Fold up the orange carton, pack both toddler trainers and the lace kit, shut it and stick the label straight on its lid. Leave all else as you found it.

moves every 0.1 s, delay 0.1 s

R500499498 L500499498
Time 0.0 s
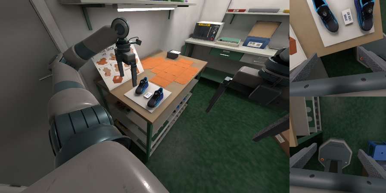C543 R571573297500600500565500424128e630518237 L474584378500600500565500424128e399554364 E550543

R500496498 L500496499
R500490498e500492501 L500489499e500489500
R500480499e500482501 L500479499e500480500
R500471499e499474501 L500471498e500472500
R499468498e499472501 L500468498e501470501
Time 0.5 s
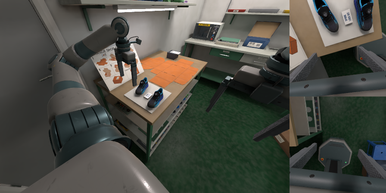C543 R571572296500600500565500424128e630518237 L474583378500600500565500424128e399554364 E550543

R499469498e499473501 L499469498e501471501
R499473499e500475501 L500472499e500473500
R500480499e501479502 L500479498e499477499
Re501487502
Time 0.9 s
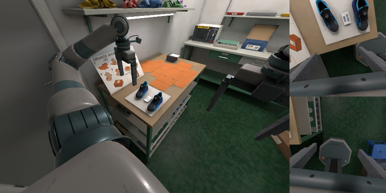C543 R571571297500600500565500424128e630517237 L474582378500600500565500424128e399553364 E550543

hold
R500499498
hold
hold
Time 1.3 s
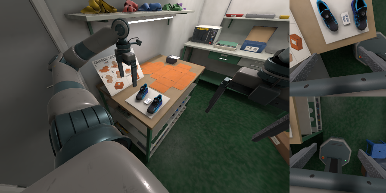C543 R571573297500600500565500424128e630519237 L474584377500600500565500424128e399554364 E550543

hold
B501499501
B504496507
B509490517
B516483528
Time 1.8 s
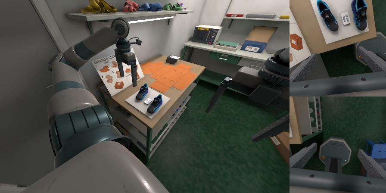C543 R571573297500600500565500424128e631518237 L474584377500600500565500424128e399554364 E550543

B523477538
B529472548
B533467557
B538462565
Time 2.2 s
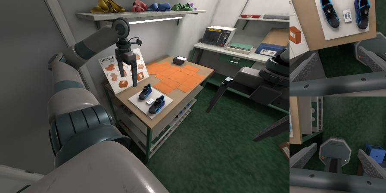C543 R571573297500600500565500424128e631519237 L474584377500600500565500424128e400553364 E550543

B542459572
B546457577
B548455581
B550453583
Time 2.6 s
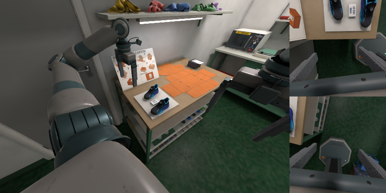C543 R571573297500600500565500424128e631519238 L474584378500600500565500424128e399554364 E550543

B550453584
B550453583
L499499499 B548455580
B546457576
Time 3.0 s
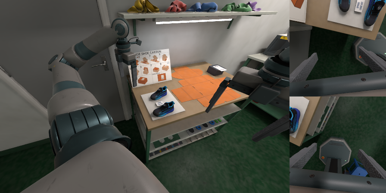C543 R571573297500600500565500424128e630519238 L474584378500600500565500424128e399554364 E550543

B542460571
B538463565
B533467557
B528472548
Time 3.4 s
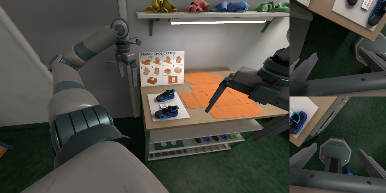C543 R570573297500600500565500424128e629518238 L473584378500600500565500424128e398555364 E550543

B522478538
B516484528
B509490517
B503495507
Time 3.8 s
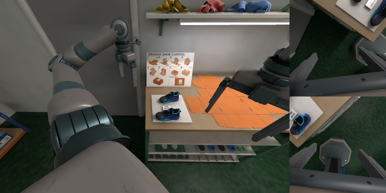C543 R570573297500600500565500424128e629518238 L473584378500600500565500424128e398555364 E550543

B502496504
B504491506
B507484511
B509478516
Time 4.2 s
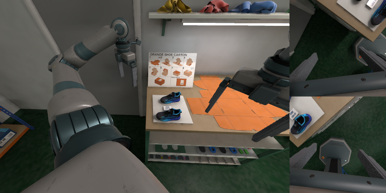C543 R571572296500600500565500424128e631518237 L474584377500600500565500424128e400554364 E550543

B512472520
B514467524
B517462528
B519457532
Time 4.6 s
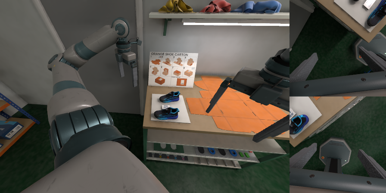C543 R571573296500600500565500424128e631519237 L474584377500600500565500424128e399554364 E550543

B521452536
B523448539
B526444542
B528440544
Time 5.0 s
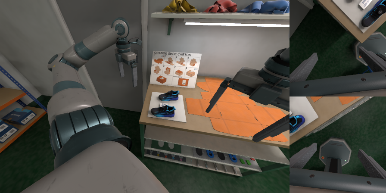C543 R571573296500600500565500424128e631519237 L474584377500600500565500424128e399554364 E550543

B529437547
B530435549
B531433550
B531432551
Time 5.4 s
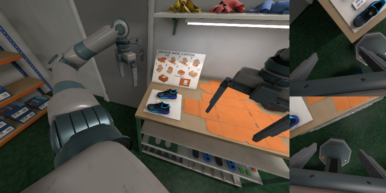C543 R571573297500600500565500424128e630519237 L474584378500600500565500424128e399554364 E550543

B532431552
B533430552
B533430552
B532431552
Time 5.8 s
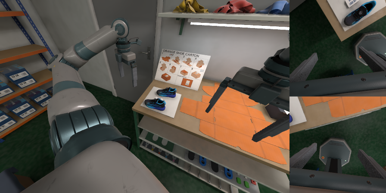C543 R571573297500600500565500424128e631519237 L474584378500600500565500424128e399554364 E550543

B531433551
B530434549
B529436547
B528439546
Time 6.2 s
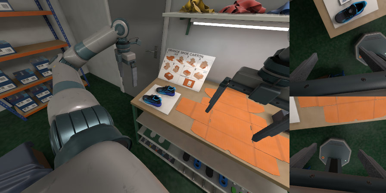C543 R571573297500600500565500424128e630519238 L474584378500600500565500424128e399554364 E550543

B527442544
B525446541
B523450537
B520454534
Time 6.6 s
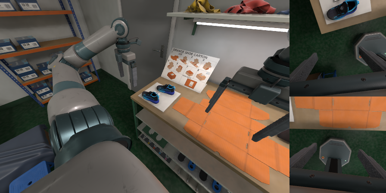C543 R571573297500600500565500424128e630518238 L473584378500600500565500424128e399554364 E550543

B518459530
B516464527
B513470523
B510475519
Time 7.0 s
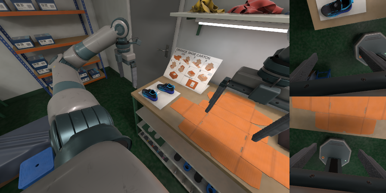C543 R571573297500600500565500424128e630518238 L473584378500600500565500424128e398555364 E550543

B508481513
B506487509
B503494505
hold
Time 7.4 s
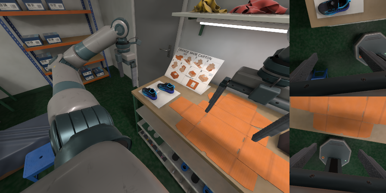C543 R570573297500600500565500424128e630518238 L473584378500600500565500424128e398555364 E550543

hold
hold
hold
hold
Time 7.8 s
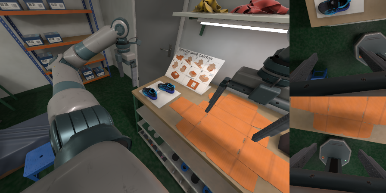C543 R571573297500600500565500424128e630518237 L474584378500600500565500424128e399554364 E550543

hold
hold
hold
hold
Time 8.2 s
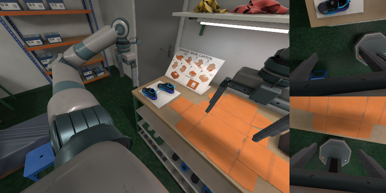C543 R571573297500600500565500424128e630518237 L474584377500600500565500424128e399554364 E550543

hold
L500499498
L501501498500499500500
L501502497499499499500
L501503497499498499500
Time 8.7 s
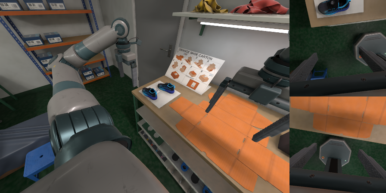C543 R571573297500600500565500424128e630518237 L474585377500600500565500424128e399554364 E550543

L501504497499498498500
L502505497498498498500
Re500501501 L503506496498498498500e501509500
L504507495497497498500e502511501
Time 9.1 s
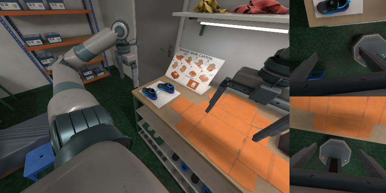C543 R571573297500600500565500424128e630518237 L474586377502600498567497426128e399556363 E550543

L505508495498497498500e502512501
L506510494497497498500e502513501
L508510494497497497500e503513501
L509511493496497497500e505515502
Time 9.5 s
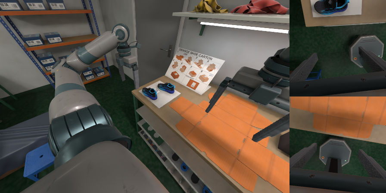C543 R571573297500600500565500424128e630518237 L476590376504600495569493428128e399560364 E550543

L511511493496497497500e504516502
L513512492496497497500e507516503
L516512491496497496500e507517503
L518512490496498496500e509518504
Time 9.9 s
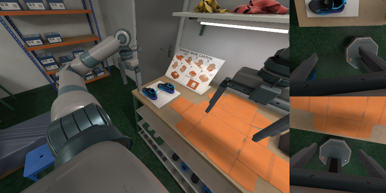C543 R571573297500600500565500424128e630519237 L480594374508599490572487431128e401566364 E550543

L520512489496498496500e511519505
L522511488495499497500e514518507
L524510487495499497500e517518508
L526509487495500497500e520518509
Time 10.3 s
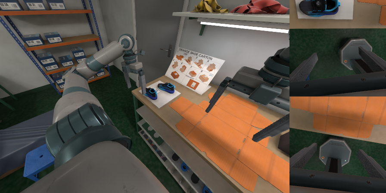C543 R571573297500600500565500424128e630518237 L487598370512598485572481434128e404571366 E550543

L528509486496500497500e523518510
L530508485496500497500e523516510
L531506484496501497500e526514511
L532504483497502497500e527513511
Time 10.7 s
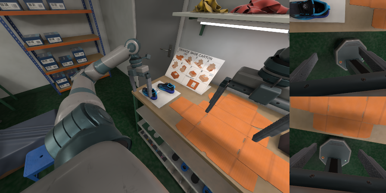C543 R571573297500600500565500424128e630518237 L496602366515597480572475435128e412577369 E550543

L533503482497502497500e531509512
L534502482497502498500e533506513
L534500481498503499500e533503514
L533498481499503499500e534501513
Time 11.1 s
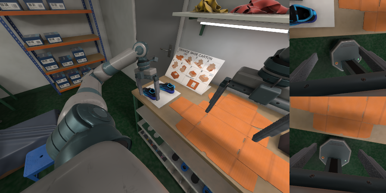C543 R571573297500600500565500424128e630518237 L508603361517596476570471434128e421580373 E550543

L532497480499503499500e534499512
L531496480500504500500e534494513
L530496480501504500500e535492512
L528494481502504501500e535489512
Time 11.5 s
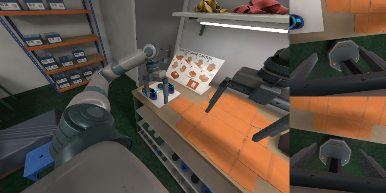C543 R571573296500600500565500424128e630518237 L519603355516595475567471431128e433580378 E550543

L527494481502504501500e533486511
L525493482502503502500e534485510
L523493483503503502500e533482509
L521492484504503502500e532480508
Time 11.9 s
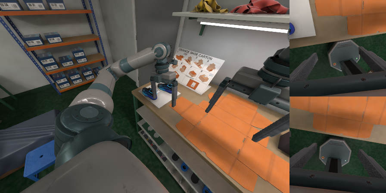C543 R571573297500600500565500424128e630518237 L528601349513596477564474428128e444575382 E550543

L519493485505503502500e529478507
L517493486505503502500e527477506
L515493487505502502500e524475505
L513493489505502502500e523477504
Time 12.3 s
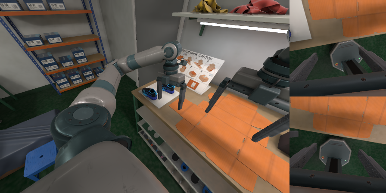C543 R570573297500600500565500424128e630518237 L534599344509598482562480424128e455568384 E550543

L511493491505501503500e522476503
L510493492505501503500e522478502
L509494493506500503500e518476502
L507494494506501502500e518477501
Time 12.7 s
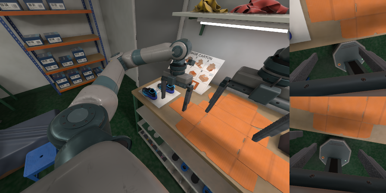C543 R570573297500600500565500424128e630518237 L538597342505599487562487423128e462559386 E550543

L506494495506500502500e515479500
L504495496505500502500e513480499
L504495497504500502500e511481499
L503496497504500502500e510484499
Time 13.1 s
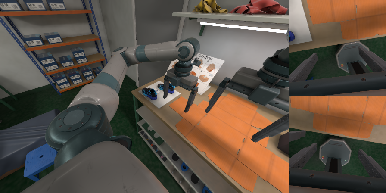C543 R570573297500600500565500424128e630518238 L540596340502600494562494422128e468552386 E550543

L503495498504500501500e508486499
L502496498504500501500e507487499
L501497498503500501500
L501498498
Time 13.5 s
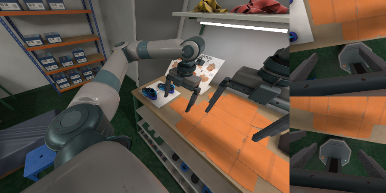C543 R570573297500600500565500424128e629518237 L541594340501600499562498422128e470546385 E550543

hold
L500498499501500500500
hold
hold
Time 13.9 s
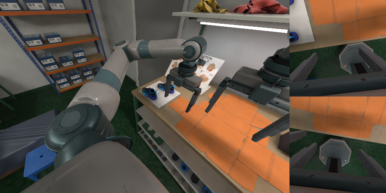C543 R570573297500600500565500424128e629518237 L541594340500600500562500422128e472545385 E550543

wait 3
L500499498
L500498497
hold
hold
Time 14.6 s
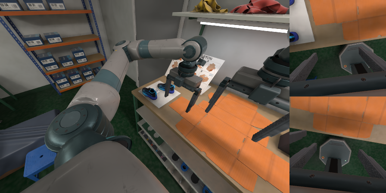C543 R570573297500600500565500424128e630518237 L541594340500600500562500422128e472544385 E550543

hold
E498500
E482502
E453506
E417511
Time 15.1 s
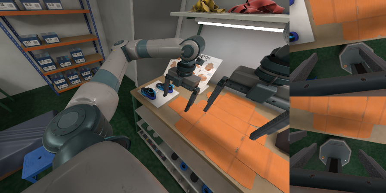C543 R568573299500600500567500426128e629518242 L537594341500600500565500424128e467544384 E548543

E389515
E374517
E378517
E400514
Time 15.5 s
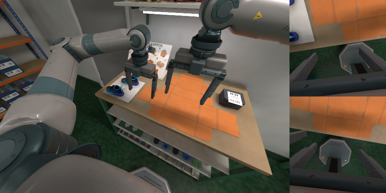C547 R532571322500600500592500462128e612517297 L486593347500600500591500459128e404543356 E522546

E435509
hold
hold
hold
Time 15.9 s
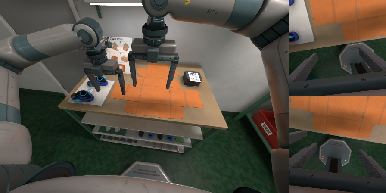C549 R506571329500600500599500489128e589516326 L455592340500600500599500486128e373542325 E506549

hold
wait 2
R515509513500500500483 L504506514500500500483
R528520528500500500467 L507512529500500500467
R539529540 L509518542
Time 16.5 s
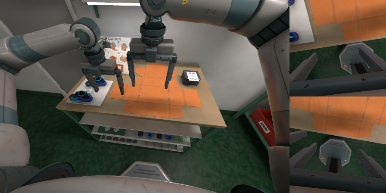C549 R505571329500600500600500490113e589517327 L454592340500600500599500487116e373543324 E506549

R542531544500501500483 L510519546500500500483e517509513
R542530543 L509519546
R541530542501501500484 L508517545501499500484
R541530542e527524493 L508517545
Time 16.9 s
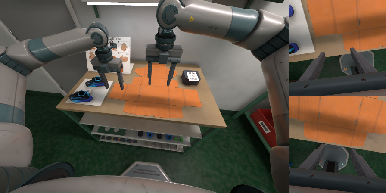C549 R518581343500600499599500490078e600527326 L456599355500600499599500487078e377546328 E506549

R541530543501500500483 L509518545501499500483
R541530543 L509519546
R541530543501501500483 L509519546501500500483
R541531543 L509518546
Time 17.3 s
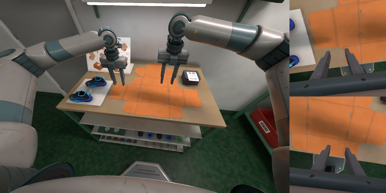C549 R532592359500600499599500489045e609535324 L459605371500600499599500488045e384550333 E506549

R541530543501501500484 L509518546502500501485
R541530543 L509518546
R541530543501500499488 L509518546502500500493
R540530543 L508519546e532505514
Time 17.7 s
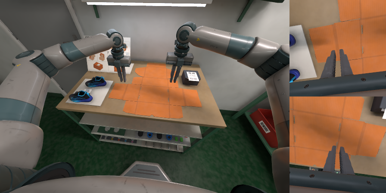C549 R546602373499600499599501488012e613543322 L462612386500600499599500488013e393553338 E506549

R540530543 L508519545501500500495e537505515
R539530543502501500500 L508519545
R540529543 L509520544
R539532542 L508524541
